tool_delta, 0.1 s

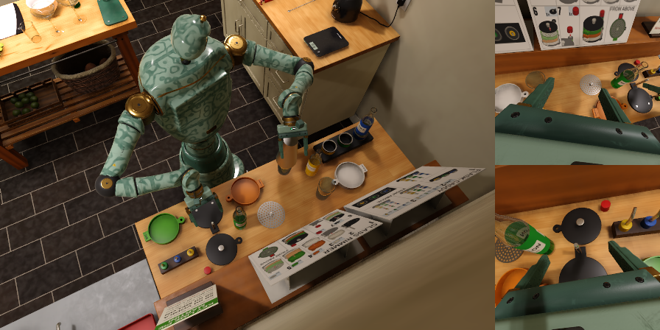R -170 1315 402, 33 77 -54, -85 -1 -53, 110. L 182 1130 602, 11 68 -73, -99 6 -10, 84. Base. Camera 1444, 0 90 44, 100 0 0

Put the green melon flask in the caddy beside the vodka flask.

R500500500 L508548526494499503500 B500500500
